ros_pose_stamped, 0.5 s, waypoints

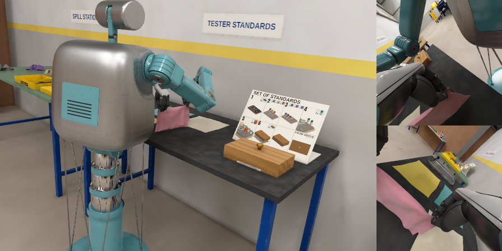R 555 -149 142, 0 1 -100, 35 94 1, 0, tips 16 35 124, 22 48 125, 3 45 124. L 358 -92 142, -1 -2 -100, 37 93 -2, 0, tips 17 -35 123, 22 -49 124, 4 -45 125. Base. Camera -1022 -796 548, 89 35 -30, 39 -92 8
right_pose: {position: {x: 0.5549, y: -0.1492, z: 0.1420}, orientation: {x: -0.176, y: -0.984, z: -0.004, w: 0.000}}
right_gripper: {position: 0.0000}
right_thumb: {thumb_x: 0.0159, thumb_y: 0.0352, thumb_z: 0.1235}
right_index: {index_x: 0.0216, index_y: 0.0476, index_z: 0.1247}
right_middle: {middle_x: 0.0032, middle_y: 0.0450, middle_z: 0.1241}
left_pose: {position: {x: 0.3580, y: -0.0921, z: 0.1416}, orientation: {x: -0.191, y: -0.982, z: 0.010, w: 0.001}}
left_gripper: {position: 0.0000}
left_thumb: {thumb_x: 0.0170, thumb_y: -0.0346, thumb_z: 0.1230}
left_index: {index_x: 0.0217, index_y: -0.0494, index_z: 0.1237}
left_middle: {middle_x: 0.0044, middle_y: -0.0451, middle_z: 0.1246}
base: {forward: 0.0000, left: 0.0000, turn_left: 0.000}

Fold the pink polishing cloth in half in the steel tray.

right_pose: {position: {x: 0.5608, y: -0.1498, z: 0.1502}, orientation: {x: -0.176, y: -0.984, z: -0.003, w: 0.000}}
right_thumb: {thumb_x: 0.0179, thumb_y: 0.0588, thumb_z: 0.1136}
right_index: {index_x: 0.0185, index_y: 0.0301, index_z: 0.1155}
right_middle: {middle_x: 0.0044, middle_y: 0.0402, middle_z: 0.1207}
left_pose: {position: {x: 0.3635, y: -0.0936, z: 0.1496}, orientation: {x: -0.191, y: -0.982, z: 0.010, w: 0.001}}
left_gripper: {position: 0.0005}
left_thumb: {thumb_x: 0.0179, thumb_y: -0.0557, thumb_z: 0.1147}
left_index: {index_x: 0.0194, index_y: -0.0387, index_z: 0.1180}
left_middle: {middle_x: 0.0050, middle_y: -0.0388, middle_z: 0.1207}
